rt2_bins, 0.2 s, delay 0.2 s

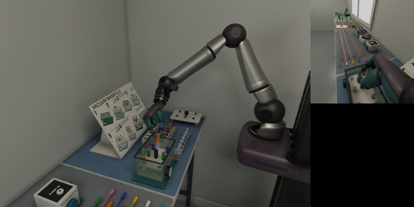R 459 263 193, -41 28 -87, 53 85 2, 3, tips 15 33 124, 16 58 126, 7 45 63, -10 42 56, -22 42 51. Base. Camera 112 912 643, 44 -81 -39, -88 -48 -1

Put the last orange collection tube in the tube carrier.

0 126 131 117 128 128 128 255 128 128 128 128 128 128 128 128 128 128 128 128 128 128 128 128 128 128
